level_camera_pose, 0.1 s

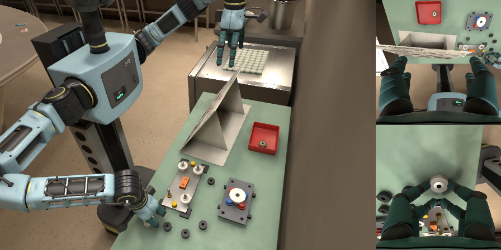R -147 709 368, 12 98 17, -81 0 58, 29, tips 19 -21 131, 19 24 131, -19 11 128, -19 -9 128. L 120 328 702, 0 100 0, -37 0 -93, 112, tips 19 66 131, 19 -66 131, -19 -66 131, -19 66 131. Base. Camera 729, -3 67 75, 100 5 0
R463677342512598517419500558029t500500500i500500500m500500500r500500500 L530582426500600500463500407112t500500500i500500500m500500500r500500500 B500500500

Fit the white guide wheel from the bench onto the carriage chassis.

R463671342513598517419500558014t500514495i500476492m500491496r500509496
